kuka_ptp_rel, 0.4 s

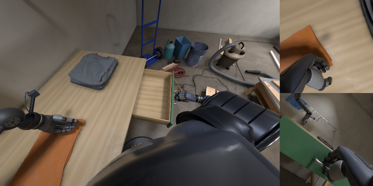R joints -17 37 27 47 131 -98 -122, 290 -470 712, 50 58 -64, 42 49 77, 5, tips 15 37 124, 22 56 125, 5 57 125, -12 58 122, -28 53 109. L joints 81 70 -99 121 86 -64 113, 401 204 879, -26 -73 -64, -39 -53 76, 20, tips 15 -30 124, 21 -64 125, 4 -65 125, -12 -65 122, -27 -67 109. Torso joints 680. Base. Head -28 57. Camera 112 -34 1378, 47 -26 -84, -48 -88 0

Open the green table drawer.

R: PTP_REL {A1 0.11, A2 0.70, A3 0.29, A4 -2.05, A5 0.05, A6 -1.58, A7 -0.84}
R: GRIP(0.0)
L: GRIP(20.3)
